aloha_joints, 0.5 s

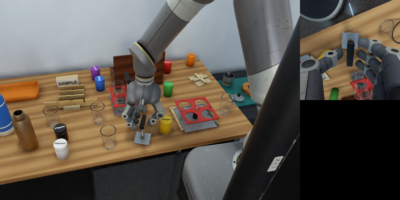R joints -40 20 -7 126 -6 40 -49, 407 238 104, 0 0 -100, 34 94 0, 31, tips 0 -28 175, 30 26 178, 0 26 178, -30 26 178. Torso joints 748. Base. Camera -257 376 761, 75 -18 -64, -20 -98 4
[-0.703, 0.348, -0.115, 2.203, -0.109, 0.692, -0.860, 0.20, 0.000, -0.028, 0.175, 0.030, 0.026, 0.178, 0.000, 0.026, 0.178, -0.030, 0.026, 0.178, 0.748, 0.000, 0.000, 0.000]

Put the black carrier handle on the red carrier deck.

[-0.704, 0.346, -0.115, 2.204, -0.110, 0.691, -0.859, 0.06, 0.000, -0.017, 0.176, 0.030, 0.014, 0.178, 0.000, 0.014, 0.178, -0.030, 0.014, 0.178, 0.748, 0.000, 0.000, 0.000]
